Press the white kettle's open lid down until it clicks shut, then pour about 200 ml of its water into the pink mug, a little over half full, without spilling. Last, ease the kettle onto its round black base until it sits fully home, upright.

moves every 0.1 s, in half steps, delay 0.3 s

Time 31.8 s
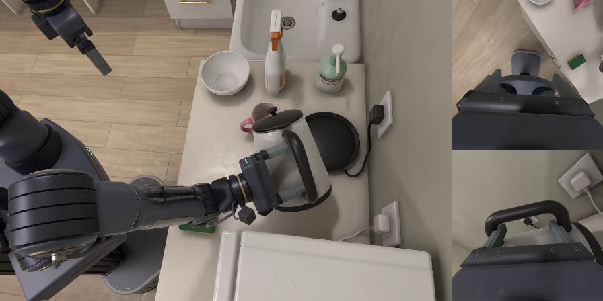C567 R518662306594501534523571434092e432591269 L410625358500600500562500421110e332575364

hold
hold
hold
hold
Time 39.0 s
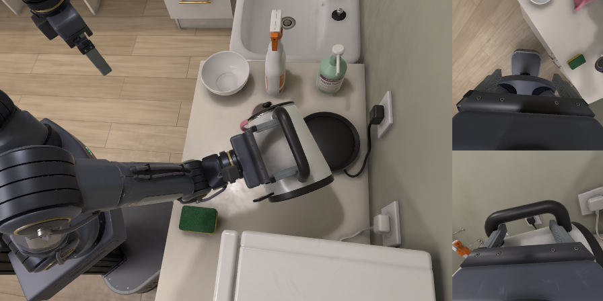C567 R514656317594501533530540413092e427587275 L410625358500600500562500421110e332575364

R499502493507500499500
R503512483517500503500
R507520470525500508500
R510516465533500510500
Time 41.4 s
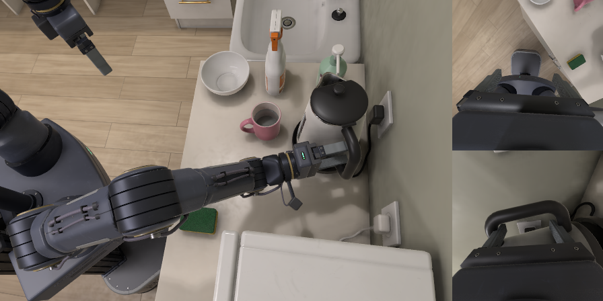C567 R546678318598500520499600506092e451615277 L410626358500600500562500421110e332575364

R496492501
hold
hold
hold
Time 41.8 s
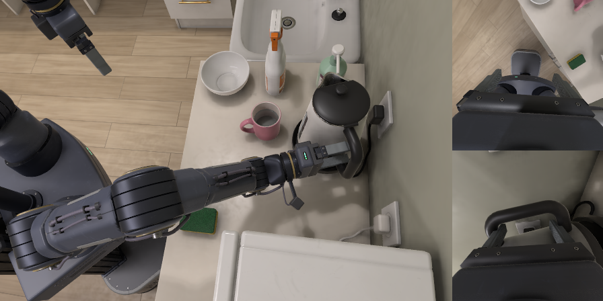C567 R546678318598500521499600506092e451614277 L410625358500600500562500421110e332575364

hold
hold
hold
hold
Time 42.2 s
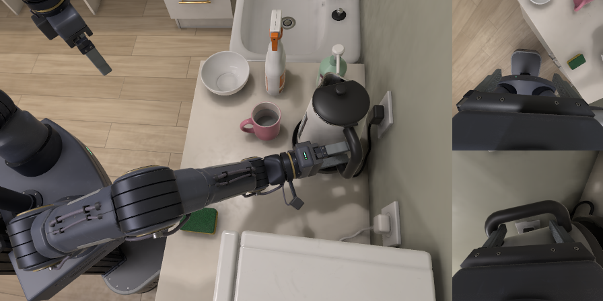C567 R546678318598500521498600505092e451615277 L410625358500600500562500421110e332575364

hold
hold
hold
hold
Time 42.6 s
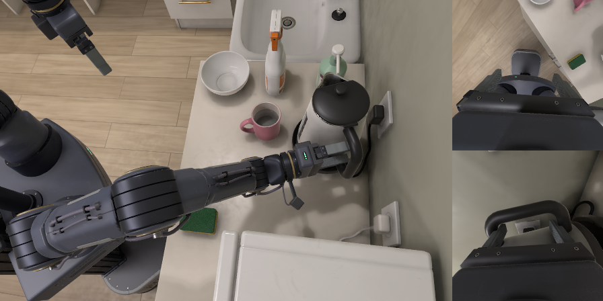C567 R546678318598500521498600505092e451615277 L410625358500600500562500421110e332575364

hold
hold
hold
hold
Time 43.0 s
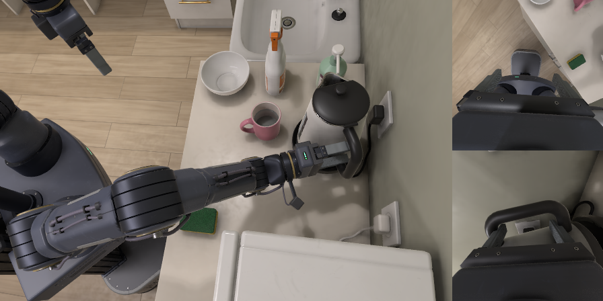C567 R546678318598500521498600505092e451615277 L410625358500600500562500421110e332575364

hold
hold
hold
hold
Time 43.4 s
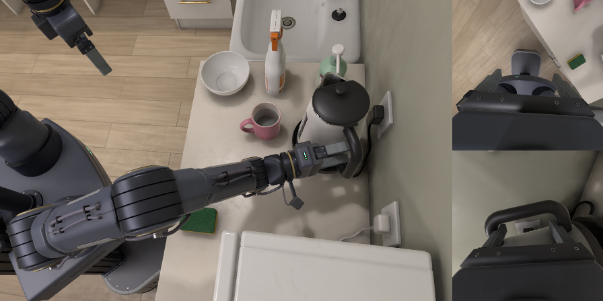C567 R546678318598500521498600505092e451615277 L410625358500600500562500421110e332575364

hold
hold
hold
hold
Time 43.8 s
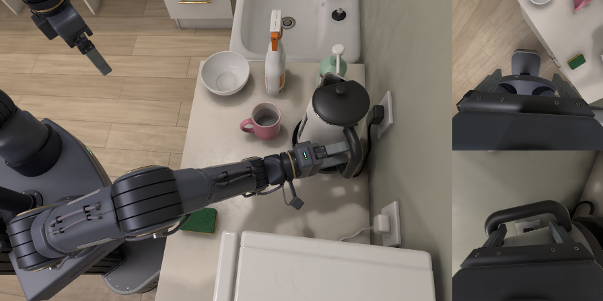C567 R546678318598500521498600505092e451615277 L410625358500600500562500421110e332575364

hold
hold
hold
hold
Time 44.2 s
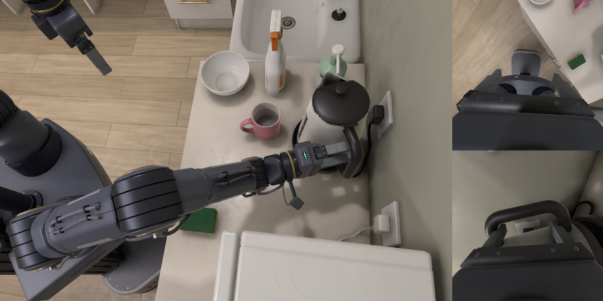C567 R546678318598500521498600505092e451615277 L410625358500600500562500421110e332575364

hold
hold
hold
hold
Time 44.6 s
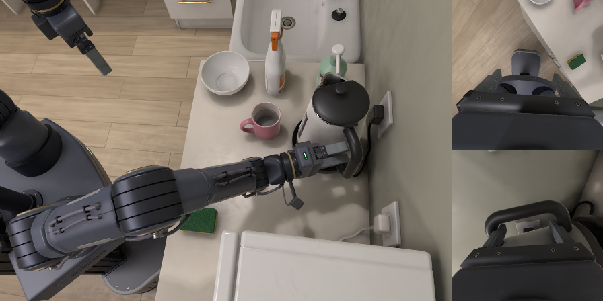C567 R546678318598500521498600505092e451615277 L410625358500600500562500421110e332575364

hold
hold
hold
hold
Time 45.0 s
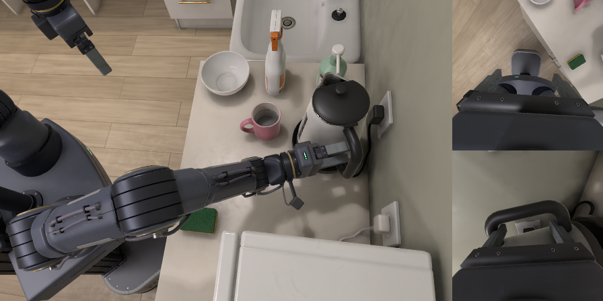C567 R546678318598500521498600505092e451615277 L410625358500600500562500421110e332575364

hold
hold
hold
hold
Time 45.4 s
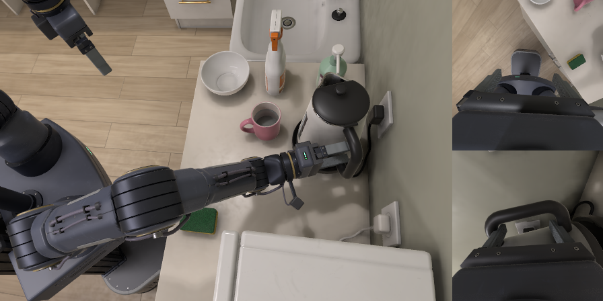C567 R546678318598500521498600505092e451615277 L410625358500600500562500421110e332575364

hold
hold
hold
hold
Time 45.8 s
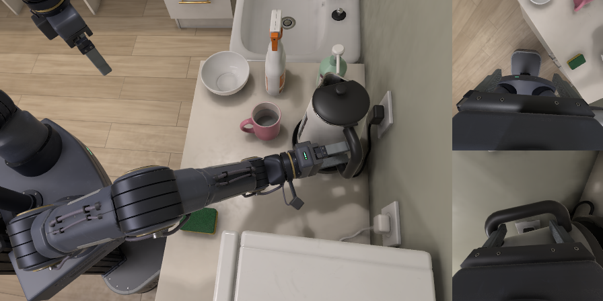C567 R546678318598500521498600505092e451615277 L410625358500600500562500421110e332575364

hold
hold
hold
hold
